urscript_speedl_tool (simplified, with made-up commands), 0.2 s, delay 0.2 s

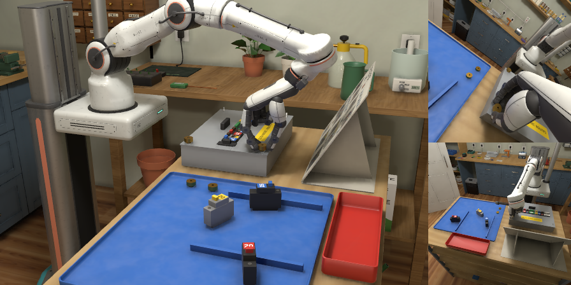R 129 502 1284, 0 100 0, -93 0 36, 18, tips 22 47 176, 33 86 178, 9 85 177, -14 57 90, -30 56 82. Base. Camera 599, -1 36 93, 100 2 0

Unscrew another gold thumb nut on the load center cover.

speedl(in_tool([0.001, 0.001, 0.002, -0.01, -0.01, -1.90]), a=5)
rq_move(252)
set_thumb([-0.001, 0.014, -0.002])
set_index([0.000, 0.000, 0.000])
set_middle([0.000, 0.000, 0.000])
set_ring([0.000, 0.005, -0.011])
set_little([0.000, 0.003, -0.008])
set_base([0.000, 0.000, 0.00])
